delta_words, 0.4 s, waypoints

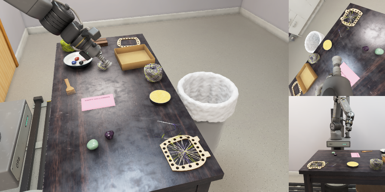R -112 382 628, 66 75 -5, -36 25 -90, 40. Base. Camera 596, 0 63 78, 100 1 0

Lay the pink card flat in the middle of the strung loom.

R left 52 down 105 away 52 tipnear 7 ccw 22 tipleft 16 B500500500
